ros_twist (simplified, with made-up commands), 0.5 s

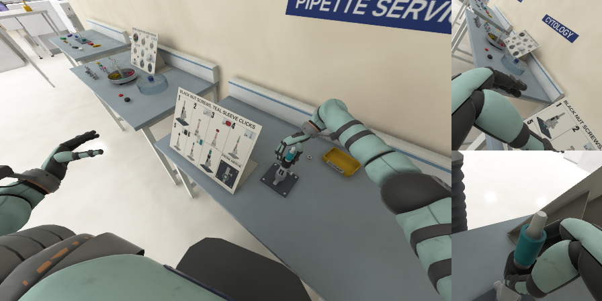R 490 -57 163, -48 -8 -87, -18 98 0, 28, tips 13 19 104, 18 59 105, 3 60 105. L 249 465 329, 86 -50 -9, -49 -87 9, 81, tips 13 10 103, 18 -89 104, 3 -89 105. Base. Camera 113 30 623, 59 24 -77, 34 -94 -3

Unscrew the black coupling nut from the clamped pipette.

right_twist: {linear: {x: 0.000, y: -0.001, z: -0.006}, angular: {x: 0.01, y: 0.00, z: -0.06}}
right_gripper: {position: 0.014}
right_thumb: {thumb_x: -0.003, thumb_y: -0.028, thumb_z: 0.008}
right_index: {index_x: 0.001, index_y: 0.021, index_z: 0.006}
right_middle: {middle_x: -0.001, middle_y: 0.013, middle_z: 0.003}
left_twist: {linear: {x: -0.001, y: 0.000, z: 0.001}, angular: {x: 0.00, y: 0.00, z: 0.00}}
left_gripper: {position: 0.081}
left_thumb: {thumb_x: 0.000, thumb_y: 0.000, thumb_z: 0.000}
left_index: {index_x: 0.000, index_y: 0.000, index_z: 0.000}
left_middle: {middle_x: 0.000, middle_y: 0.000, middle_z: 0.000}
cmd_vel: {linear: {x: 0.000, y: 0.000}, angular: {z: 0.000}}
